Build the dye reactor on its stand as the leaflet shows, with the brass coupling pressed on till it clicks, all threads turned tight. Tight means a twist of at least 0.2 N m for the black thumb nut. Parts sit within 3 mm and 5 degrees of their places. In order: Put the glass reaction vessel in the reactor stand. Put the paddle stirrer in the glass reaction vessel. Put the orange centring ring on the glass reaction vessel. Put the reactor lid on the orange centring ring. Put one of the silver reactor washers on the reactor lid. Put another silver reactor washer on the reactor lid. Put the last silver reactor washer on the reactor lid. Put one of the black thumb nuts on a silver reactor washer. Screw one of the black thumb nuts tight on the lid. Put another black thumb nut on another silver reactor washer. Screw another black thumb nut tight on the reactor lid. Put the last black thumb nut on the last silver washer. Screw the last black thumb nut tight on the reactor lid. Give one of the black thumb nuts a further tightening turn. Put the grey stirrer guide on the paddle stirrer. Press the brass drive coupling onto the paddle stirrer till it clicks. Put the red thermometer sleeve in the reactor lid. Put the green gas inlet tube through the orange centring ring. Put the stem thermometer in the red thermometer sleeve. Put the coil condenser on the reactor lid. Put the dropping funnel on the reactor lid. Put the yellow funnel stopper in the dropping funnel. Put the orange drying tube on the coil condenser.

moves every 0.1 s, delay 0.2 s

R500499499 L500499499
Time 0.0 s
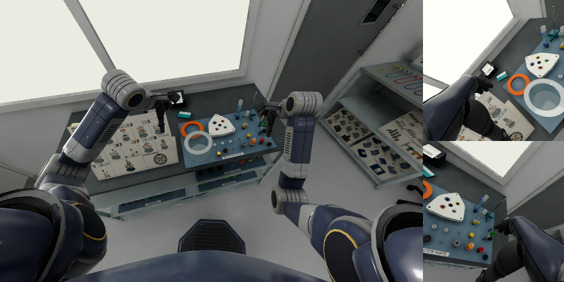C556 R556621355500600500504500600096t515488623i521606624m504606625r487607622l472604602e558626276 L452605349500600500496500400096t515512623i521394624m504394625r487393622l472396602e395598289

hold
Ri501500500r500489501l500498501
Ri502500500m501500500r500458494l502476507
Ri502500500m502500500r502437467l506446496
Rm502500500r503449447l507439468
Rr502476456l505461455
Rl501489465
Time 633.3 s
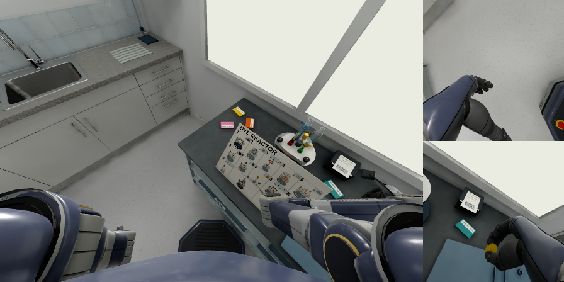C555 R632636284503600500587498549013t515533624i524559625m506563626r490543556l478542551e547628272 L379746237542581460571443459096t515512623i521394624m504394625r487393622l472396602e427633246

R486479546500495500500
R486479546500496500500
R487479546501496500500
R487479546501495500500
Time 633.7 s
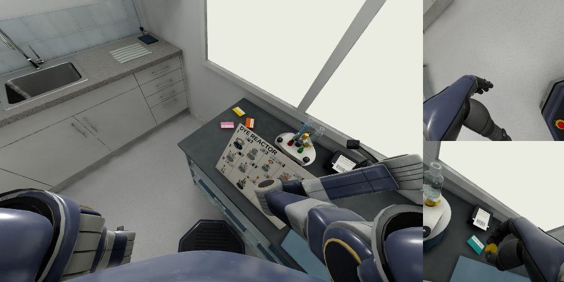C555 R626627305503600500583498555013t515533624i524559625m506563625r490543556l478542551e544623282 L379746237542581460571443459096t515512623i521394624m504394625r487393622l472396602e426633245

R486479546500495500500
R486479547500496500500e493481523
R486479547501496500500
R486479546501495499500
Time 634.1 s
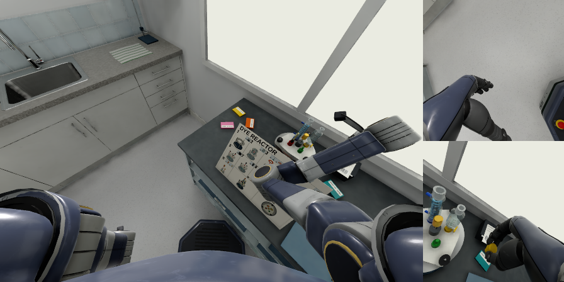C555 R620618326503600500580498561013t515533624i524559625m506563625r490543556l478542551e543616292 L379746237542581460571443459096t515512623i521394624m504394625r487393622l472396602e426633245

R487482542500496499500
R489486538500496500500
R493497526501497500500
R497508511501498500500
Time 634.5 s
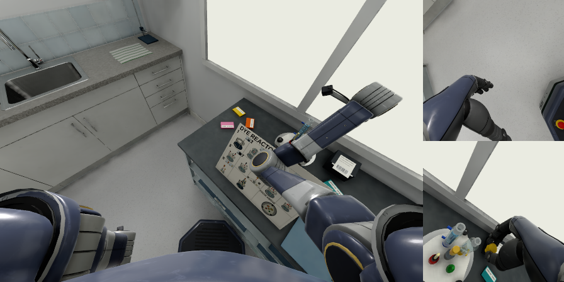C556 R614610345503600500575497566013t515533624i524559625m506563625r490543556l478542551e542608299 L379746236542581460571443459096t515512623i521394624m504394625r487393622l472396602e427633245

R499510502
R500504499501499500500
hold
hold
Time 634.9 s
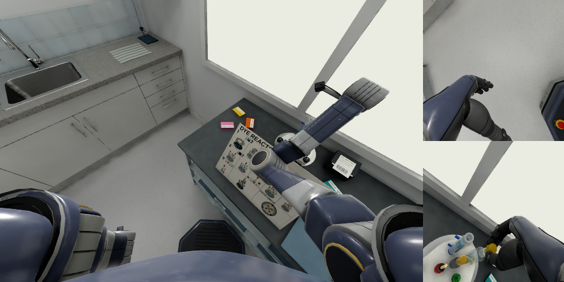C555 R613613348503600501574497567013t515533624i524559625m506563625r490543556l478542551e541609298 L379746236542581460571443459096t515512623i521394624m504394625r487393622l472396602e426633245

hold
hold
hold
R501500498
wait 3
